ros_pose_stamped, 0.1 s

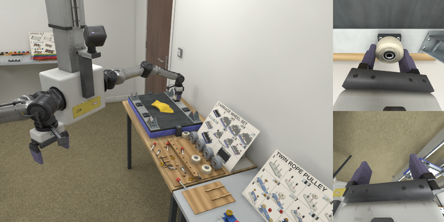R 406 -448 399, 0 0 -100, 0 -100 0, 94. L 245 868 103, 1 1 -100, -68 73 0, 57. Base. Camera 1060 -832 932, -42 78 -46, 86 50 7
right_pose: {position: {x: 0.4062, y: -0.4482, z: 0.3992}, orientation: {x: 1.000, y: 0.000, z: 0.000, w: 0.000}}
right_gripper: {position: 0.0940}
left_pose: {position: {x: 0.2450, y: 0.8677, z: 0.1026}, orientation: {x: -0.364, y: 0.931, z: 0.004, w: 0.006}}
left_gripper: {position: 0.0572}
base: {forward: 0.0000, left: 0.0000, turn_left: 0.000}

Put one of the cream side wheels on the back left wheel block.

right_pose: {position: {x: 0.4063, y: -0.4481, z: 0.3992}, orientation: {x: 1.000, y: 0.000, z: 0.000, w: 0.000}}
left_pose: {position: {x: 0.2451, y: 0.8678, z: 0.1023}, orientation: {x: -0.364, y: 0.931, z: 0.004, w: 0.006}}
left_gripper: {position: 0.0683}
base: {forward: -0.0001, left: 0.0001, turn_left: 0.000}
